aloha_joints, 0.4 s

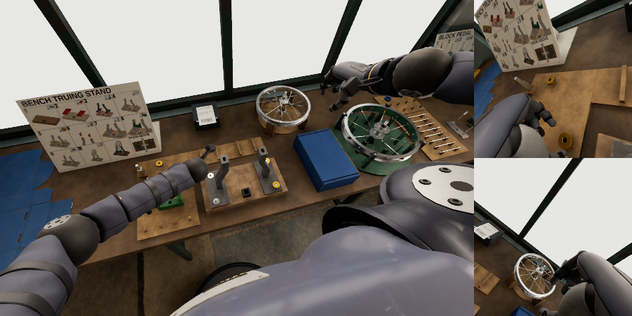R joints 60 116 -71 137 51 -39 58, 389 -442 397, 21 -4 -98, 96 -17 21, 23, tips 15 20 124, 15 73 125, 6 44 74, -10 40 66, -21 39 59. L joints 51 0 -95 64 20 -83 113, 528 -19 56, 0 0 -100, -84 -55 1, 23, tips 15 -20 125, 15 -73 126, 7 -43 74, -10 -40 66, -21 -39 59. Torso joints 824. Base. Head -27 57. Camera 113 -32 773, 49 -25 -84, -45 -89 0
[0.894, 0.003, -1.655, 1.114, 0.347, -1.441, 1.979, 0.24, 0.015, -0.020, 0.125, 0.015, -0.073, 0.126, 0.007, -0.043, 0.074, -0.010, -0.040, 0.066, -0.021, -0.039, 0.059, 1.052, 2.029, -1.243, 2.397, 0.892, -0.674, 1.004, 0.24, 0.015, 0.020, 0.124, 0.015, 0.073, 0.125, 0.006, 0.044, 0.074, -0.010, 0.040, 0.066, -0.021, 0.039, 0.059, 0.824, 0.000, 0.000, 0.000, -0.470, 0.991]

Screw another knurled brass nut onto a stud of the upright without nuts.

[0.855, -0.034, -1.668, 1.012, 0.310, -1.376, 1.990, 0.24, 0.015, -0.020, 0.125, 0.015, -0.073, 0.126, 0.007, -0.043, 0.074, -0.010, -0.040, 0.066, -0.021, -0.039, 0.059, 1.052, 2.029, -1.243, 2.398, 0.892, -0.674, 1.004, 0.24, 0.015, 0.020, 0.124, 0.015, 0.074, 0.125, 0.006, 0.044, 0.074, -0.010, 0.040, 0.066, -0.021, 0.039, 0.059, 0.824, 0.000, 0.000, 0.000, -0.468, 0.991]
